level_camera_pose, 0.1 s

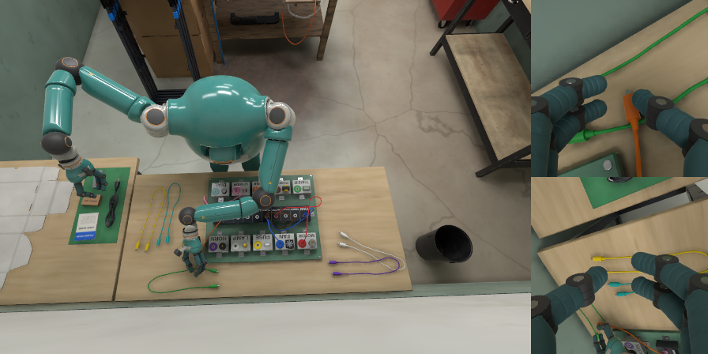R -643 895 310, 2 94 -33, 28 32 91, 19, tips 0 -19 146, 12 18 147, -12 18 147. L -294 1086 35, 3 58 -81, -85 44 28, 21, tips 0 19 146, 12 -18 147, -12 -18 147. Base. Camera 1951, -1 93 38, 100 1 0
R339724327502594467528532591019t500500500i500500500m500500500 L426772259503558419415544528021t500500500i500500500m500500500 B500500500

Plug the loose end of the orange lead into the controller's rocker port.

R339724327502594467527532591019 L426776259501558419415544530021m500500501
